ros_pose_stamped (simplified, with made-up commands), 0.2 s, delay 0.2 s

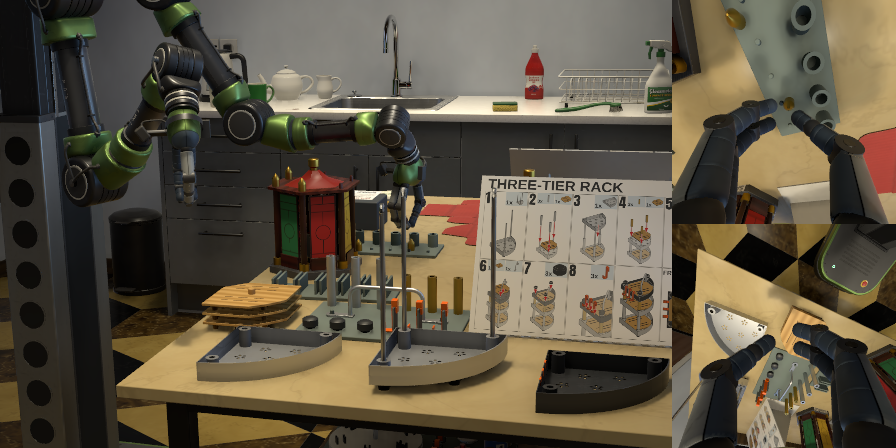R 404 -397 263, 0 0 -100, -49 87 0, 19, tips 0 -18 145, 12 18 147, -12 17 146. L 650 265 78, -3 -7 -100, 41 91 -7, 16, tips 0 17 146, 12 -16 147, -12 -16 147. Base. Camera 1209 -2120 639, -29 93 -22, 96 29 -2
right_pose: {position: {x: 0.4037, y: -0.3972, z: 0.2633}, orientation: {x: -0.253, y: 0.967, z: 0.000, w: 0.001}}
right_gripper: {position: 0.0186}
right_thumb: {thumb_x: 0.0000, thumb_y: -0.0181, thumb_z: 0.1451}
right_index: {index_x: 0.0115, index_y: 0.0177, index_z: 0.1467}
right_middle: {middle_x: -0.0115, middle_y: 0.0174, middle_z: 0.1463}
left_pose: {position: {x: 0.6497, y: 0.2650, z: 0.0778}, orientation: {x: -0.209, y: -0.977, z: 0.036, w: 0.010}}
left_gripper: {position: 0.0156}
left_thumb: {thumb_x: 0.0000, thumb_y: 0.0168, thumb_z: 0.1457}
left_index: {index_x: 0.0115, index_y: -0.0158, index_z: 0.1470}
left_middle: {middle_x: -0.0115, middle_y: -0.0159, middle_z: 0.1467}
base: {forward: 0.0000, left: 0.0000, turn_left: 0.000}

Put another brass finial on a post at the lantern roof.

right_gripper: {position: 0.0188}
right_thumb: {thumb_x: 0.0000, thumb_y: -0.0182, thumb_z: 0.1450}
right_index: {index_x: 0.0115, index_y: 0.0178, index_z: 0.1466}
right_middle: {middle_x: -0.0115, middle_y: 0.0175, middle_z: 0.1463}
left_pose: {position: {x: 0.6596, y: 0.2693, z: 0.0597}, orientation: {x: -0.181, y: -0.983, z: 0.032, w: 0.006}}
left_gripper: {position: 0.0158}
left_thumb: {thumb_x: 0.0000, thumb_y: 0.0174, thumb_z: 0.1453}
left_index: {index_x: 0.0115, index_y: -0.0159, index_z: 0.1471}
left_middle: {middle_x: -0.0115, middle_y: -0.0162, middle_z: 0.1462}
